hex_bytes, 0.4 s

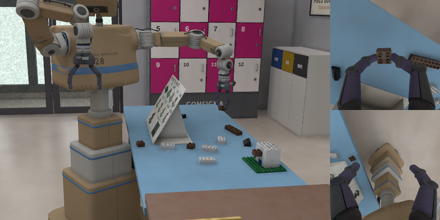R -340 333 1717, 0 100 0, -100 0 8, 110, tips 0 -63 146, 0 63 146. L 329 532 2203, 0 100 0, 62 0 -79, 24, tips 0 19 145, 0 -22 146. Base. Camera 629, 0 24 97, 100 -1 0

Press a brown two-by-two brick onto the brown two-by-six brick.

8057FE80280080080021A80080080080080080050C9FA6B07F5818C86ECC800800800800800800800800800
